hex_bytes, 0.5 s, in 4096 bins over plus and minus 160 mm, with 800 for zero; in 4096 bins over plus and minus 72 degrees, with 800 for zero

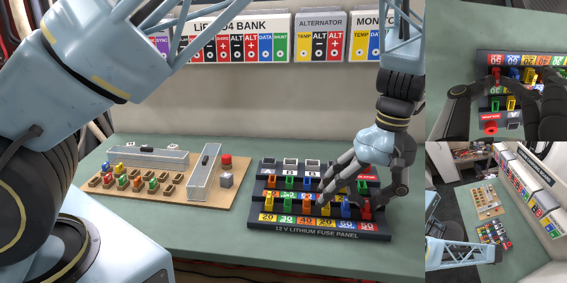R 309 463 672, -12 99 3, -96 -13 23, 1, tips 0 -11 173, 30 99 175, 0 13 176, -30 94 176. Camera 527, -3 41 91, 100 6 0

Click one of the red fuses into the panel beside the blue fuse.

7F682073E800800800FFF80079B84B800800800800889891800800800
